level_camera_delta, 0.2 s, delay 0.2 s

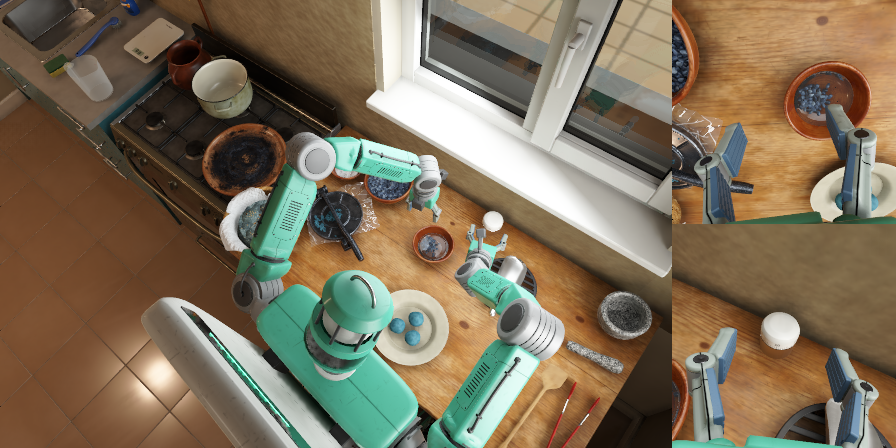R 296 1435 701, 36 44 82, 92 0 -40, 81. L 108 1416 774, 0 100 0, 85 0 -52, 73. Base. Camera 1556, -10 88 47, 99 11 0

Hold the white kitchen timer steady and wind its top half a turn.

done
